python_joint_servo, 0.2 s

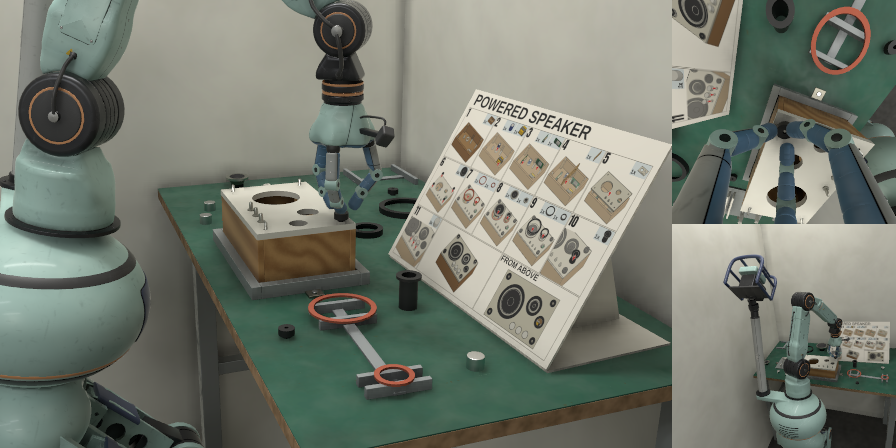R joints 26 6 123 7 43 159, 322 -160 123, 0 1 -100, -98 17 0, 17, tips 0 -17 145, 14 4 145, -13 12 146. Torso joints 209. Base. Camera -87 -1248 481, 33 89 -32, 94 -34 0
arm.servo_j([0.456, 0.097, 2.142, 0.129, 0.749, 2.771])
arm.gripper.move(0.017)
arm.move_thumb(0.000, -0.017, 0.145)
arm.move_index(0.014, 0.004, 0.145)
arm.move_middle(-0.013, 0.012, 0.146)
torso.move(0.209)
base.move(0.000, 0.000, 0.000)

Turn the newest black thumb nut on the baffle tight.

arm.servo_j([0.384, 0.076, 2.108, 0.105, 0.799, 2.732])
arm.gripper.move(0.034)
arm.move_thumb(0.000, -0.025, 0.146)
arm.move_index(0.022, 0.011, 0.146)
arm.move_middle(-0.022, 0.014, 0.146)
